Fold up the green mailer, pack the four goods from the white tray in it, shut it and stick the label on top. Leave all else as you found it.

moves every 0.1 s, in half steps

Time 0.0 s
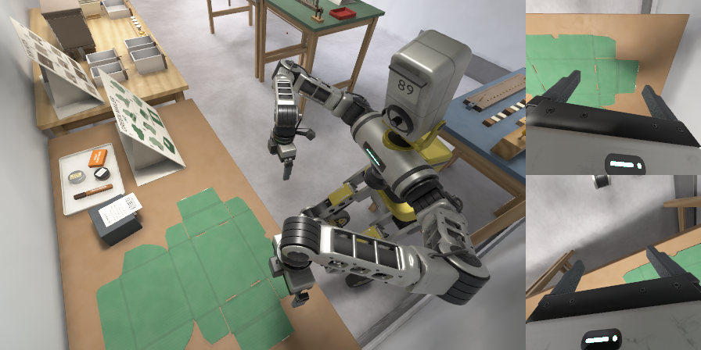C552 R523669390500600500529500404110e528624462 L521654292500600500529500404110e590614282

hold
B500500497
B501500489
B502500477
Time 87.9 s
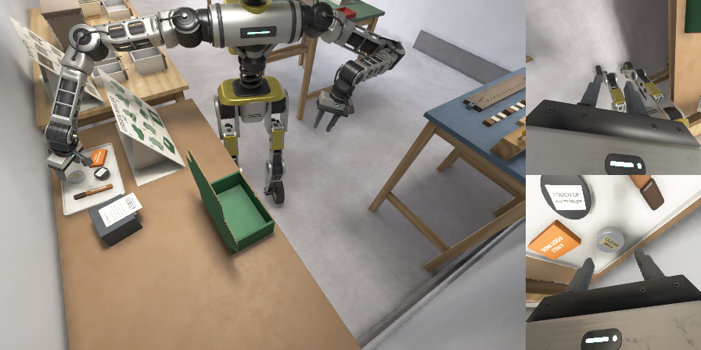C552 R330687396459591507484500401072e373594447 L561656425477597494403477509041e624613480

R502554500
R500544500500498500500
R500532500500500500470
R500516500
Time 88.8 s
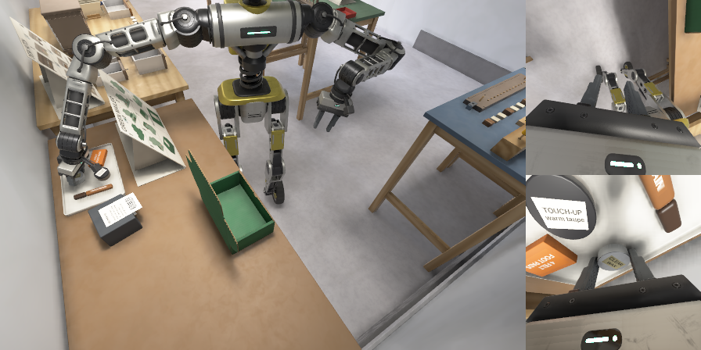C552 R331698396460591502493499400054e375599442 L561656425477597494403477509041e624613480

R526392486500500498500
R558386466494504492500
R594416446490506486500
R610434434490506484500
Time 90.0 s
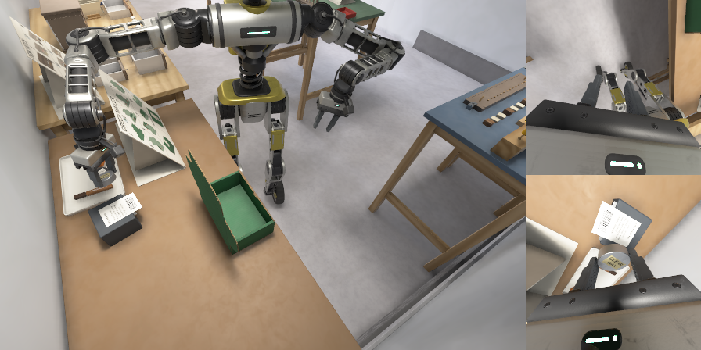C552 R390654362487598487482484403054e377593437 L561656425477597495403477509041e624613480

R626462538514480500500
R624470562520476504500
R620474572520476504500
R620476576520476504500
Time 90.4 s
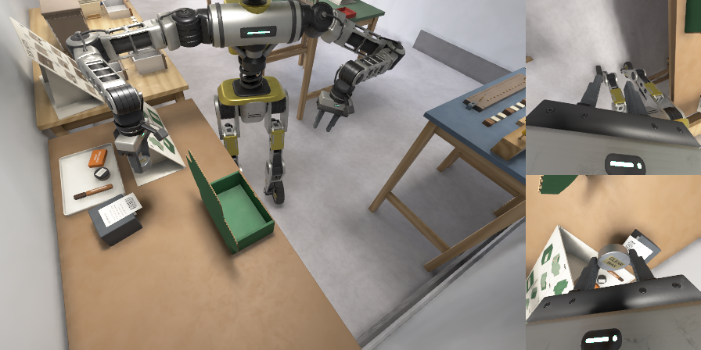C552 R421645372488599495497495400054e380592430 L561656425477597495403477509041e624613480

R620474578520474504500
R620474578520474504500e548496436
R622478572520476504500
R624492552518476506500e584488416
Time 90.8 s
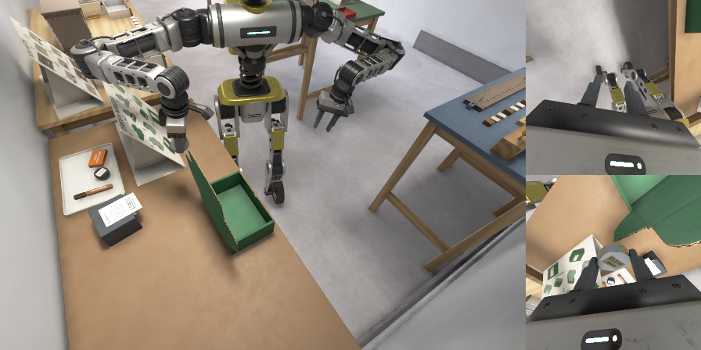C552 R444640386485599505514507401054e391592416 L561656425477597495403477509041e624613480

R620514522512476508500e602476416 Le500498500
R596546468500480512500e602486430
R568574422488486512500e594512448
R552588398482488512500
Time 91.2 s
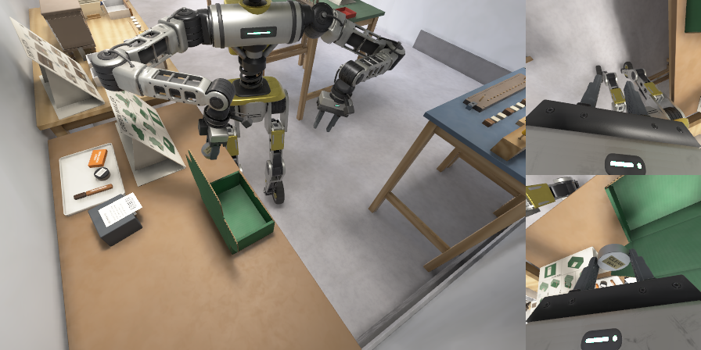C552 R468648383475597505529513405054e412590400 L561656425477597494403477509041e624613480

R548588392480488512500
R548586390480488512500
R546586394482490512500
R538576408484490510500
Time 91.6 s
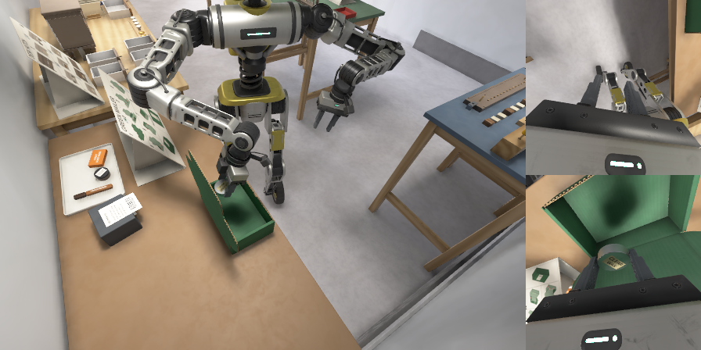C552 R478666360466594491535504406054e433598394 L561656425477597494403477509041e624613479

R530558430486492508500
R516532460492494504500
R504512484
R496504496
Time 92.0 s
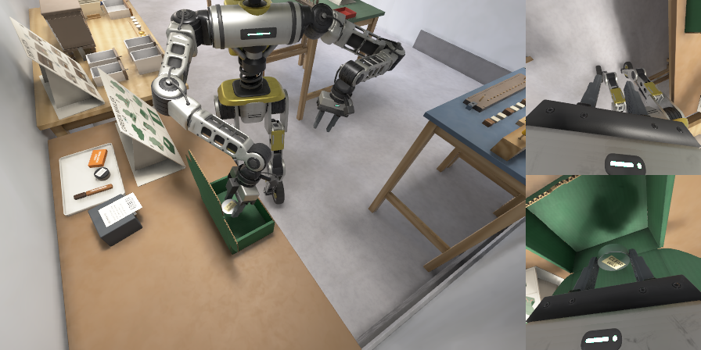C552 R482674350462591485539500408054e443602394 L561656425477597494403477509041e624613479

hold
hold
hold
R500544504
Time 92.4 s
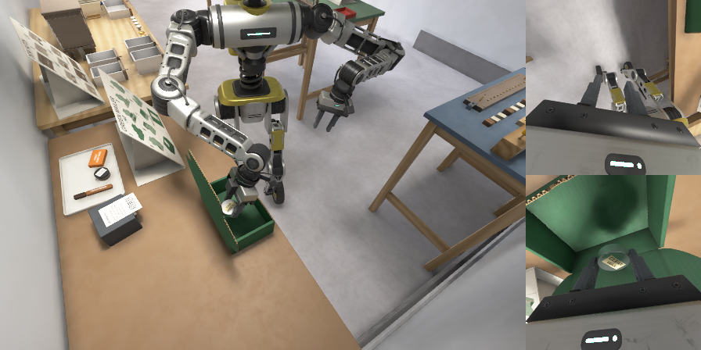C552 R482675350463592484539500408054e443603394 L561656425477597494403477509041e624613479

R500586506
R500598504
R500586500498500500500
R500566502
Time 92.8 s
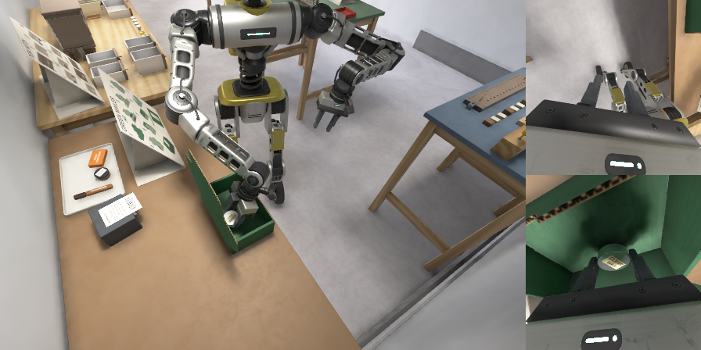C552 R482693351462591485539500408054e448613396 L561656425477597495403477509041e624613479

R500544502500500500510
R500520500500500500509
hold
hold
hold
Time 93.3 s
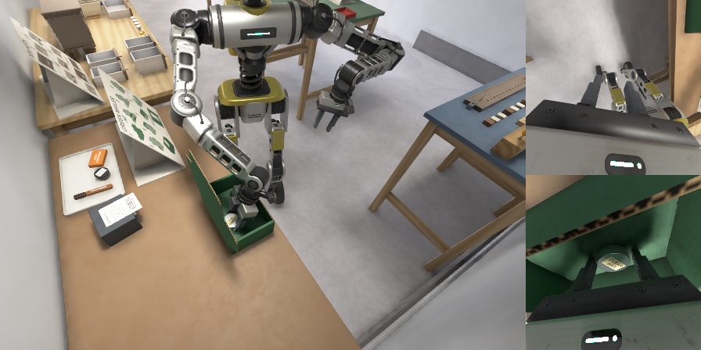C552 R482699351462591484539500408063e450616397 L561656425477597494403477509041e624613479

hold
R500438500
R498376504500500498500
R492356526500500494500
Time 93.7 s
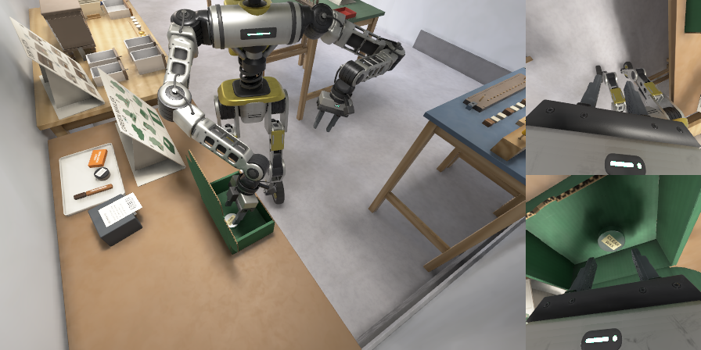C552 R482682352464592484539499408063e445609395 L561656425477597494403477509041e624613479

R482372554500500490497
R474390580500502484500
R468406600502502480500
R464412610502502478500
